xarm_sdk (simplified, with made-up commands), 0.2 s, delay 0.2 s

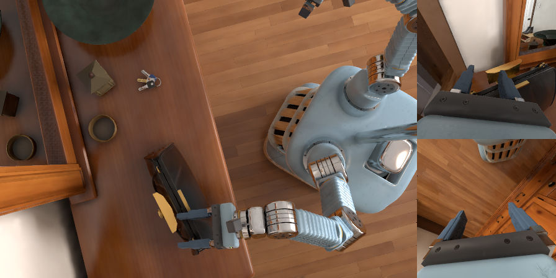R 424 -202 914, 0 0 -100, 0 100 0, 94. L 418 549 1182, 77 61 -19, 53 -78 -33, 55. Camera 453 379 2125, 2 -4 -100, -86 -50 0
right.set_servo_cartesian([424.3, -202.1, 914.0, -180.0, -0.1, -180.0])
right.set_gripper_position(850)
left.set_servo_cartesian([418.4, 549.2, 1182.5, -119.9, -67.8, -23.8])
left.set_gripper_position(497)

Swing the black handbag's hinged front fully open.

right.set_servo_cartesian([424.3, -202.2, 913.8, -180.0, -0.1, -180.0])
left.set_servo_cartesian([442.8, 506.0, 1176.3, -134.8, -67.5, -12.2])
